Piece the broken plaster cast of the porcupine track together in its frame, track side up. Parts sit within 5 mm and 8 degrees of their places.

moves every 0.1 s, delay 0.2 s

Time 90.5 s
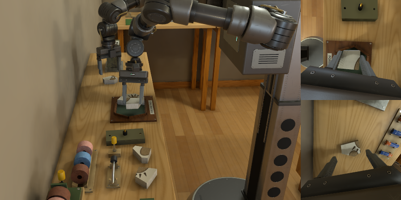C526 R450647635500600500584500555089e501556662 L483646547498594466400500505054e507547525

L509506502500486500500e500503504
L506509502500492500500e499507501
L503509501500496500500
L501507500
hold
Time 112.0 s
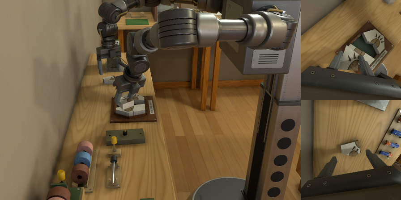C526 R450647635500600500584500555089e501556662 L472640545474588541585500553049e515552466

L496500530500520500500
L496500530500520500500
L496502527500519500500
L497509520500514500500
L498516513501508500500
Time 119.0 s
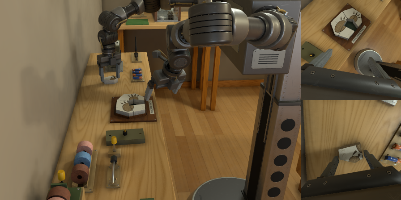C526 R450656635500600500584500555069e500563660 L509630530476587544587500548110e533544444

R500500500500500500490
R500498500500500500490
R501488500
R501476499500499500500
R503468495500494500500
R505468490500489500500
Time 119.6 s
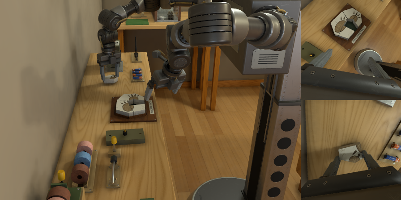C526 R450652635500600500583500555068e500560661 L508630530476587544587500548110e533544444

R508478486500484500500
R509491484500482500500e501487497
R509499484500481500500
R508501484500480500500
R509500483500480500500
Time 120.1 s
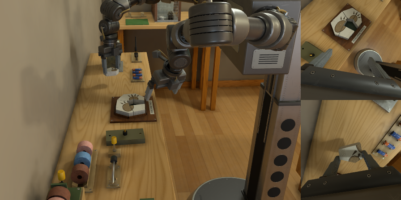C526 R453643628500600500566500575068e501552660 L509630530476587544587500548110e533544444

R509499483500480500500
R509499483500481500500
R509500483500481500500
R509500483500480500500
R509500483500480500500
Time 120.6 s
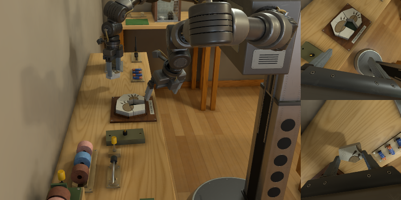C526 R458643619500600500536500593068e500550657 L509630530476587544587500548110e533544444

R509499483500481500500
R509499483500481500500
R509499484500480500500
R509500484499480500500
R509500483499480500500e500493488
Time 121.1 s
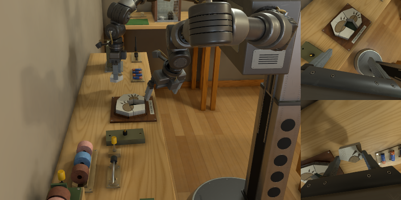C526 R462643611500600500502500600068e500548652 L509630530476587544587500548110e533544444

R509500483500481500500
R509499483500481500500
R509499483500480500500
R509499484500480500500
R509500484500481500500
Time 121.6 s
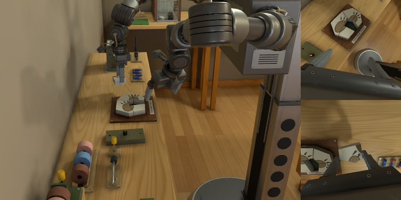C526 R466643602500600500468500595068e500545646 L509630530476587544587500548110e533544444

R509500484500481500500
R509500483500481500500
R509499483500480500500
R509499483500480500500
R509499483500481500500
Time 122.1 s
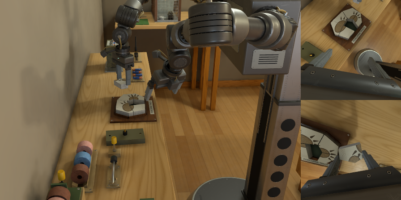C526 R470643593500600500437500578068e500543639 L509630530476587544587500548110e533544444

R509500483500481500500
R509500484500481500500
R509500484500480500500
R509499483500480500500
R509499483500480500500
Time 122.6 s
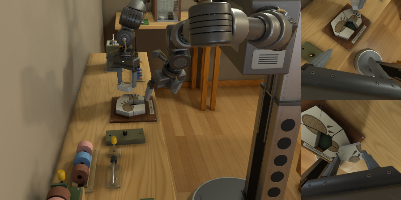C526 R475643585500600500415500552068e501542632 L509630530476587544587500548110e533544444

R509499483500481500500
R509500484500481500500
R509500484500481500500
R509500483500480500500e505494483
R509499483500480500500
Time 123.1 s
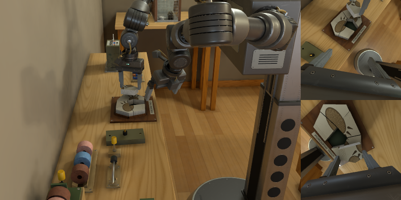C526 R479643576500600500402500520068e502540624 L509630530476587544587500548110e533544444

R509499483500480500500e503500486
R509499484500481500500e501505490
R508500485499482500500
R507503488500486500500
R505505490500489500500e501506492
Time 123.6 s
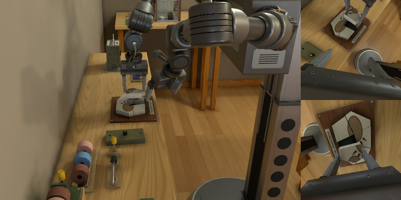C526 R483643568500600500401500486068e504540617 L509630530476587544587500548110e533544444

R503506494e498511497
R501506498
R500504501
R500502501500500500500
hold
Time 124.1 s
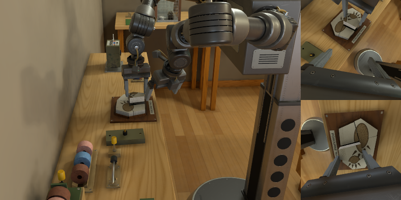C526 R485646565500600500403500476068e503543615 L509630530476587544587500548110e533544444

hold
R500500500
R500501501500501500500
R500502501
R500504501
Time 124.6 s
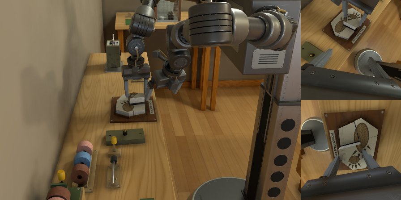C526 R485646565500600500403500476068e503543615 L509630530476587544587500548110e533544444

R500505500
R501505500
R501505500
R501506500
R500506500
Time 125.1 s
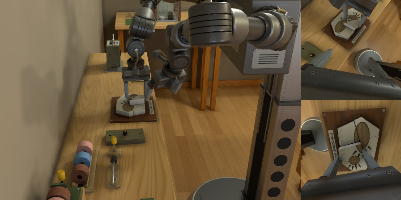C526 R485649565500600500403500477068e503545615 L509630530476587544587500548110e533544444

R500505500
R500505500
R500505500
R500505500
R500505500
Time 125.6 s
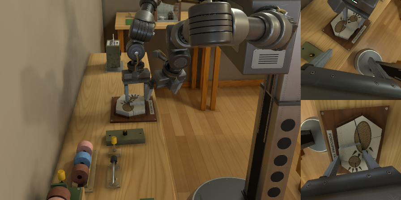C526 R485652565500600500403500477068e503548614 L509630530476587544587500548110e533544444

R501504500
R501503500
R500503500500500500510
R500503500500500500509
R500500500
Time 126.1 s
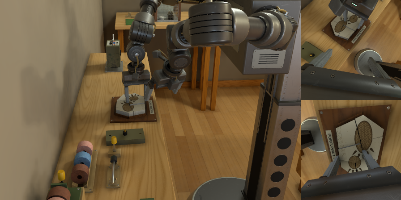C526 R485653565500600500403500477068e503549614 L509630530476587544587500548110e533544444

hold
hold
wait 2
R500500500
R500499500500500500533
R500490500
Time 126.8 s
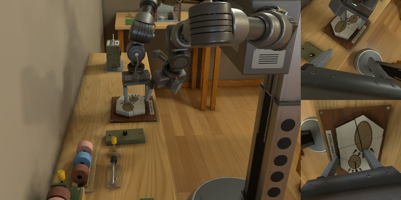C526 R485653565500600500403500477077e503549614 L509630530476587544587500548110e533544444

R501477501499501500500
R505468503497505499500
R510465506494510499500
R515469509491513498500
R517474511489515498500
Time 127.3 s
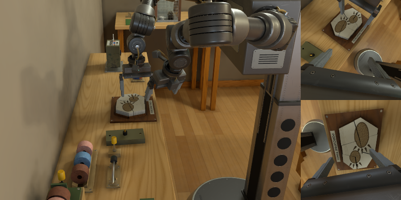C526 R487642566500600496401499484110e503541621 L509630530476587544587500548110e533544444

R518476511488517499500
R518477510488517500500
R517477509488516500500
R516478509488516500500
R513482509490514501500
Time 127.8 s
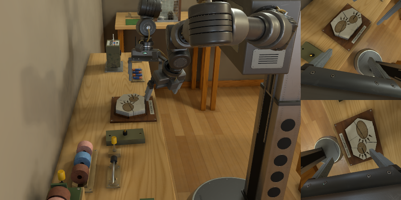C526 R495629571496597476401499512110e502536644 L509630530476587544587500548110e533544444

R510486507493510501500
R507491504496506501500
R504494501498504500500
R502498501499502500500
hold
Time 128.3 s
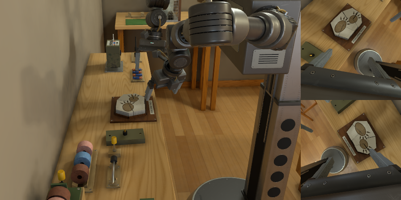C526 R500623574490594466404500528110e504534654 L509630530476587544587500548110e533544444

hold
hold
hold
hold
hold
hold
